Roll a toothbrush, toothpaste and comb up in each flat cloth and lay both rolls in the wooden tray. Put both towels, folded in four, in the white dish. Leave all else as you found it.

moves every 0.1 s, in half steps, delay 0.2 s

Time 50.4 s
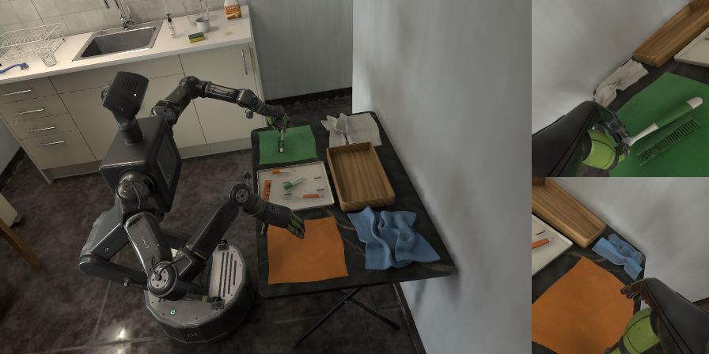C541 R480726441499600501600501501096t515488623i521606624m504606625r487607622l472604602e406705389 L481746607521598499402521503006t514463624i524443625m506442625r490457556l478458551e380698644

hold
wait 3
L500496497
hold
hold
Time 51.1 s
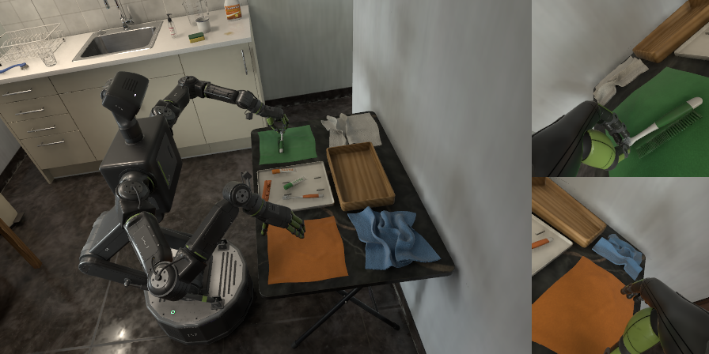C541 R480726441499600500600501501096t515488623i521606624m504606625r487607622l472604602e406705389 L481747608521598499402521503006t514463624i524443625m506442625r490457556l478458551e379698644

hold
L497502500500498500500
L497504500
L499506499500496500500
L499506499500496500500
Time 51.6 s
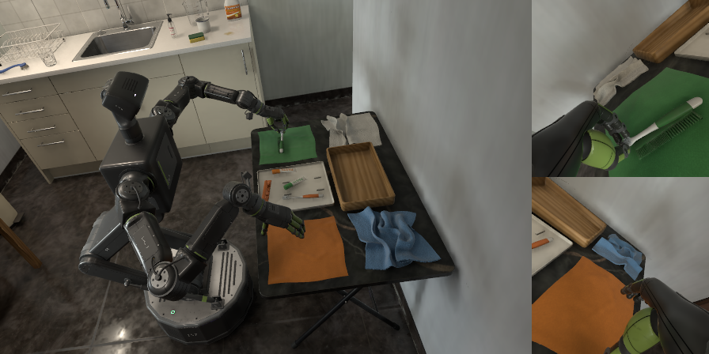C541 R480726441499600500600501501096t515488623i521606624m504606625r487607622l472604602e406705389 L481748608521598499402521502006t514463624i524443625m506442625r490457556l478458551e380698644

L499506499500496500500
L499504499500496500500
L499502499
hold
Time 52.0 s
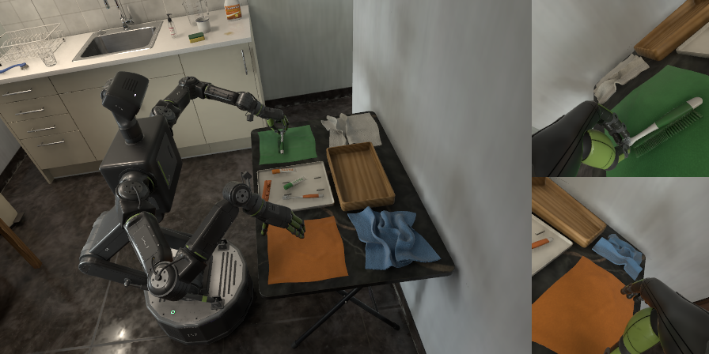C541 R480726441499600500600501501096t515488623i521606624m504606625r487607622l472604602e406705389 L481749607521598500402521499006t514463624i524443625m506442625r490457556l478458551e380699644

hold
hold
Lt502492498i499504499m500504499
Lt501497499i500501499m500501499
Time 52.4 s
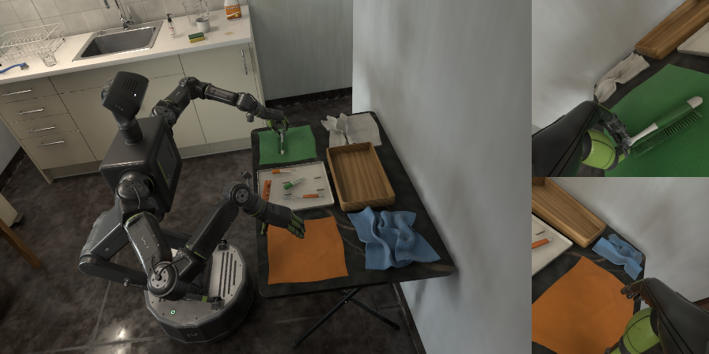C541 R480726441499600500600501501096t515488623i521606624m504606625r487607622l472604602e406705389 L481750607520598500402520498006t514463624i524443625m506442625r490457556l478458551e380699644

Lt500501500i500499500m500499500
Lt500503500i500497500m500497500
Lt500505500i500495500m500495500
Lt500506500i500494500m500494500r500502504l500502504
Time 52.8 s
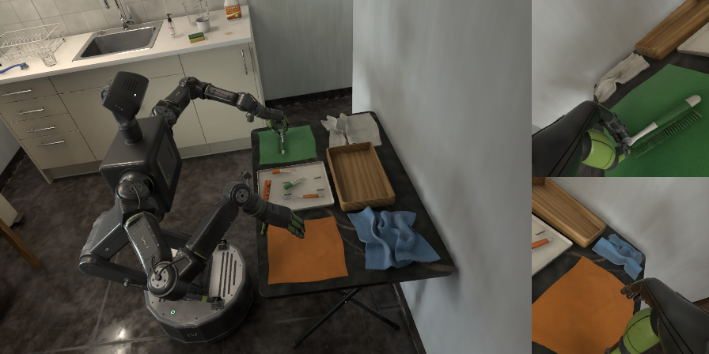C541 R480726441499600500600501501096t515488623i521606624m504606625r487607622l472604602e406705389 L481750607520598500402520498008t515465624i524442625m506441625r490457556l478458551e380699644

Lm500496500l500501503
Lt500502500i500498500r500502507l501502506
Lr500500504
Lr500500504l500500503
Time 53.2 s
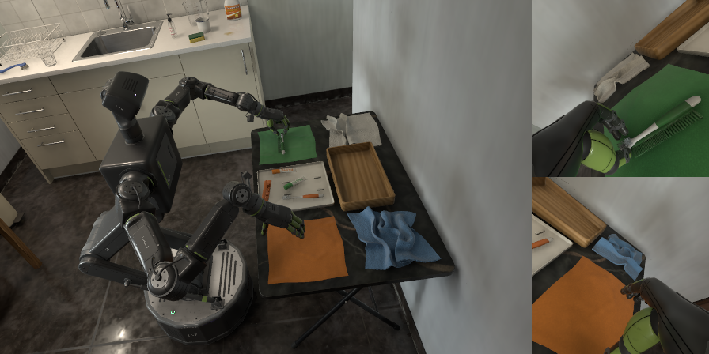C541 R480726441499600500600501501096t515488623i521606624m504606625r487607622l472604602e406705389 L481750607521598500402521498020t514471624i524436625m506436625r490459559l478460554e380699644

Lr500500502l500500502
Lr500500502l500500502
Lr500500502
hold
Lr500501501
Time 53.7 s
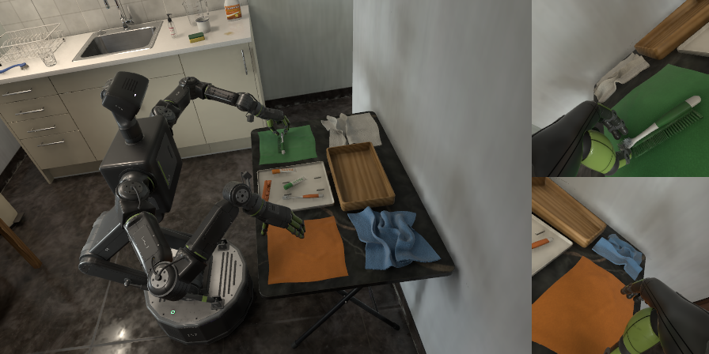C541 R480726441499600500600501501096t515488623i521606624m504606625r487607622l472604602e406705389 L481750607520598500402520498020t515471624i524436625m506436625r490459565l478461559e380699644

L499496499r500501501
L499488499
L497478500
L497472500
L500472497t500506500i500494500m500494500
L502470486500512503500
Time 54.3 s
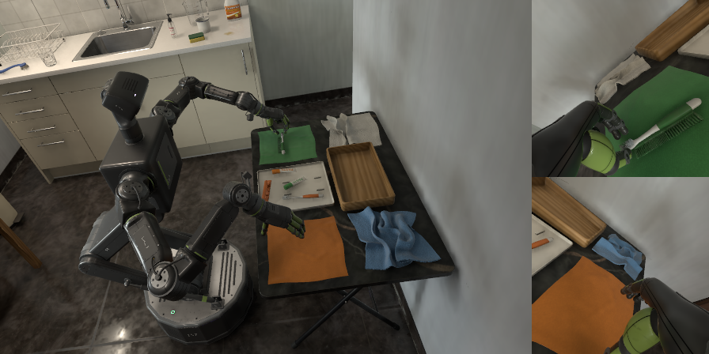C541 R480726441499600500600501501096t515488623i521606624m504606625r487607622l472604602e406705389 L481747607521598500402521498020t515471624i524436625m506436625r490460566l478461559e380698644

L505468469502524507500
L508466447502528507500
L512464429502530507500
L513466413502530507500e563510480
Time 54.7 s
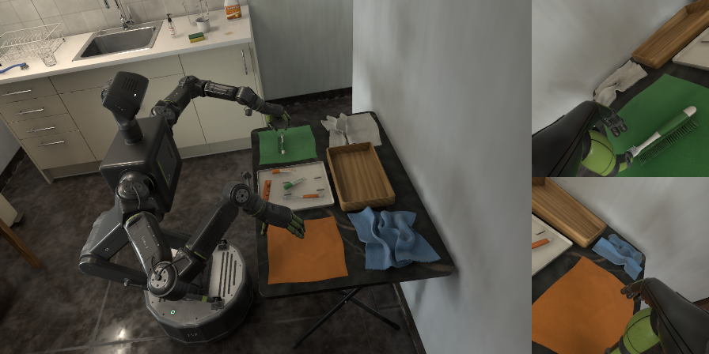C541 R480726441499600500600501501096t515488623i521606624m504606625r487607622l472604602e406705389 L482740603517598499402517510031t514476624i524430625m506430625r490460566l478461559e384699643

L513470405502530507500
L513478405502530507500
L513486410500528508500
L512490418502526507500
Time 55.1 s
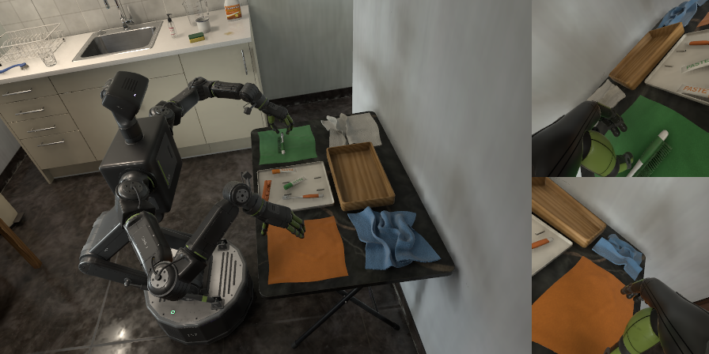C541 R480726441499600500600501501096t515488623i521606624m504606625r487607622l472604602e406705389 L484734583512599497406512532032t514476624i524430625m506430625r490460566l478461559e398702638

L509496423503524503500
L506498426501522501500
L506500426501522501500
L506502426503522503500e550500462
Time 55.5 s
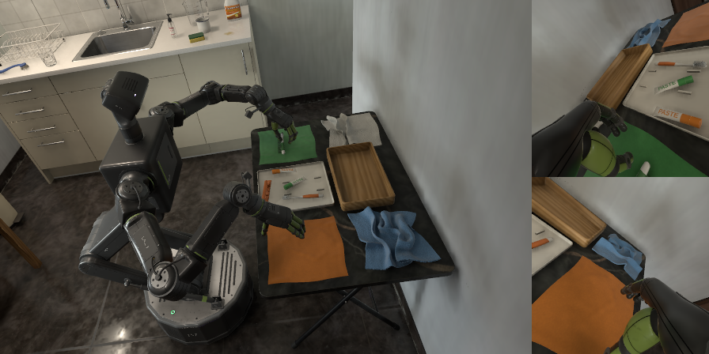C541 R480727441499600500600501501096t515488623i521606624m504606625r487607622l472604602e406705389 L487733566506600497414507550032t514476624i524430625m506430625r490460566l478461559e411704630

L506504426503522503500
L506504426501522501500
L506510426500524503500
L506512426502524504500
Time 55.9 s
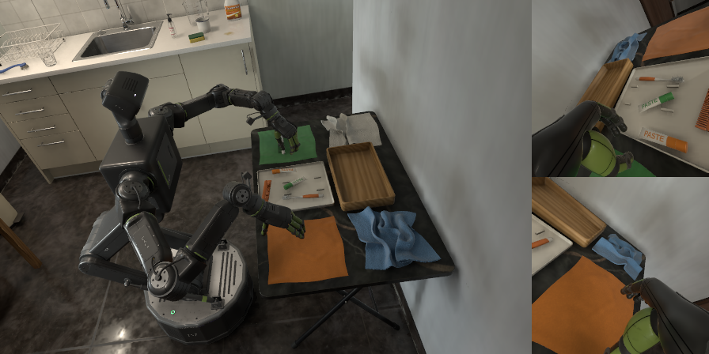C541 R480727441499600501600501501096t515488623i521606624m504606625r487607622l472604602e406705389 L488734549504600498423504564032t514476624i524430625m506430625r490460566l478461559e421705621

L505516428503522503500
L505520428501522501500
L505522433501520501500
L502514458501514501500
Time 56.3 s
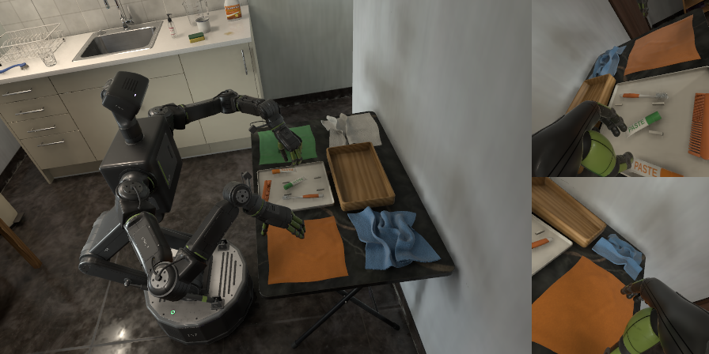C541 R480727441499600501600501501096t515488623i521606624m504606625r487607622l472604602e406705389 L490737533501600499436501577032t514476624i524430625m506430625r490460566l478461559e430707609

L498504487
hold
hold
hold
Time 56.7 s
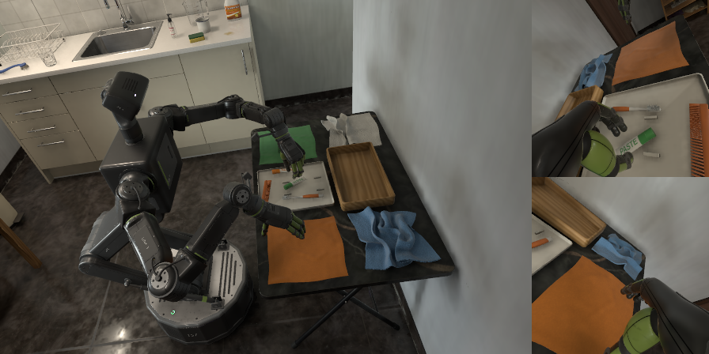C541 R480727441499600501600501501096t515488623i521606624m504606625r487607622l472604602e406705389 L490740525500600500443500582032t514476624i524430625m506430625r490460566l478461559e433708605

hold
L499498504
hold
hold
hold
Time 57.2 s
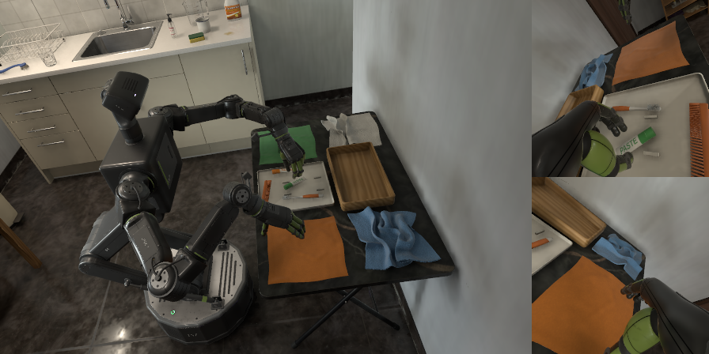C541 R480727441499600501600501501096t515488623i521606624m504606625r487607622l472604602e406705389 L490740526500600500442500582032t514476624i524430625m506430625r490460566l478461559e433708605

L503514497
L507528493
L505532494
L503526497
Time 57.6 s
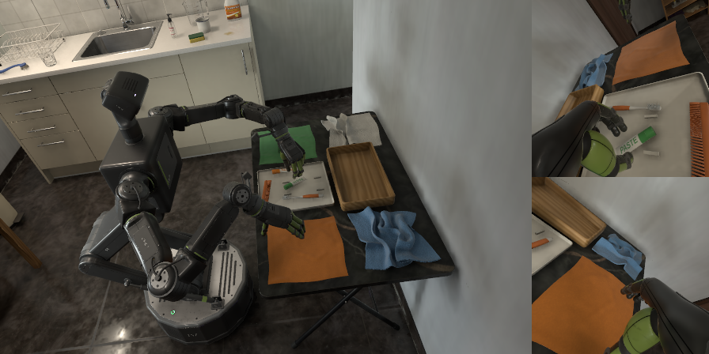C541 R480727441499600501600501501096t515488623i521606624m504606625r487607622l472604602e406705389 L491743525500600500442500582032t514476624i524430625m506430625r490460566l478461559e433710604

L501520499
L500516500
L499516501
L497514503
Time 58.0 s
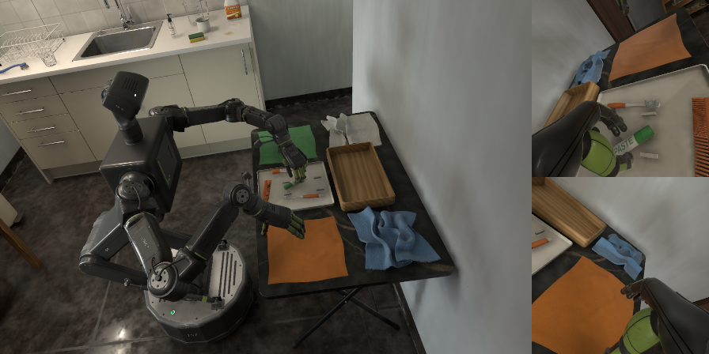C541 R480727441499600501600501501096t515488623i521606624m504606625r487607622l472604602e406705389 L492748524500600500442500582032t514476624i524430625m506430625r490460566l478461559e432712603

L499508501
L499504501
hold
hold
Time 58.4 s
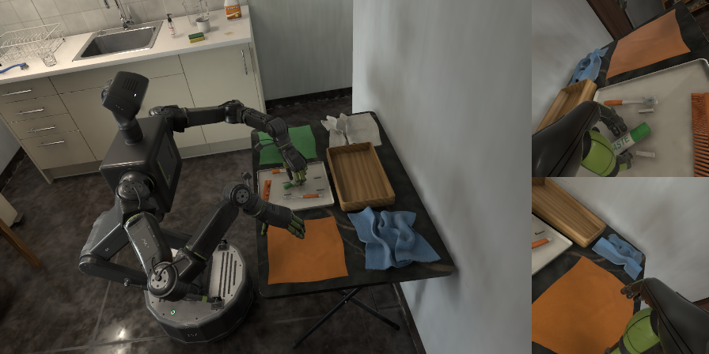C541 R480727441499600501600501501096t515488623i521606624m504606625r487607622l472604602e406705389 L492751524500600500442500582032t514476624i524430625m506430625r490460566l478461559e432714603

hold
Lt501495500i500505500m500505500
hold
Lt501495500i500505500m500505500
Lt500496500i500505500m500505500
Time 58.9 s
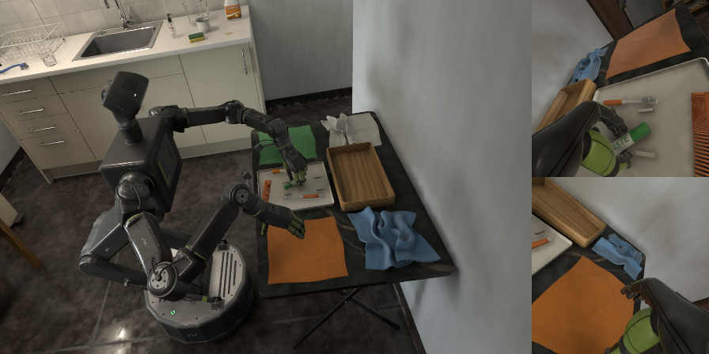C541 R480727441499600501600501501096t515488623i521606624m504606625r487607622l472604602e406705389 L492751524500600500442500582025t515473624i524433625m506433625r490460566l478461559e432714603

Lt500496500i500505500m500505500
Lt500496500i500505500m500505500
Lt500499500i500501500m500501500
Lt500494498i499502499m500502499r500500499
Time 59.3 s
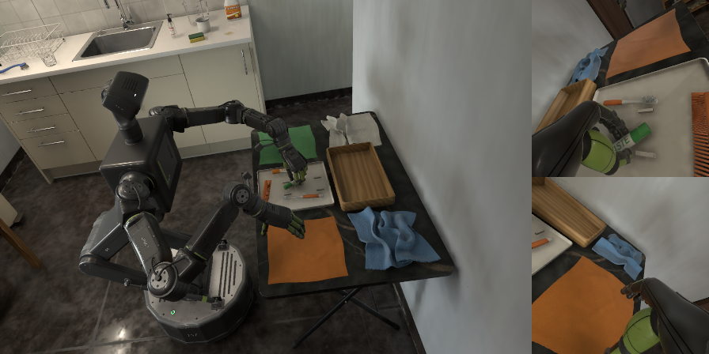C541 R480727441499600501600501501096t515488623i521606624m504606625r487607622l472604602e406705389 L492751524500600500442500582018t515471625i524438626m506438626r490460566l478461559e432714603

Lt501489496i499504498m500504497r500500497l501500497
Lt501488496i499505498
Li499506498m499506498r500500497
Lr500500497l501500498
Ll500500498
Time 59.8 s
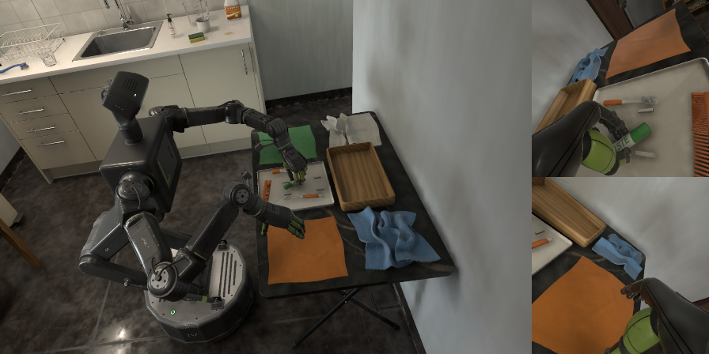C541 R480727441499600501600501501096t515488623i521606624m504606625r487607622l472604602e406705389 L492751524500600500442500582016t515469624i524438625m507437625r490460563l479461557e432714603

Lr500500497l500500498
hold
Lr500499497l500499498
hold
L499494501
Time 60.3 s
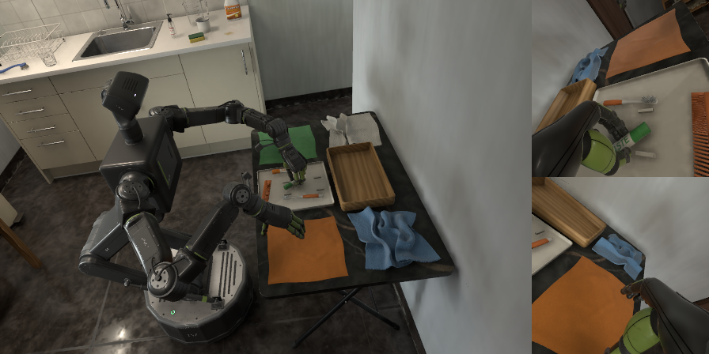C541 R480727441499600501600501501096t515488623i521606624m504606625r487607622l472604602e406705389 L492751524500600500442500582016t515469624i523438625m506438625r490460559l479460554e432714603

L499488501r500499498l500499498
L499482501e503486503
L497478503
L497478503t500496499m500501499r499499499
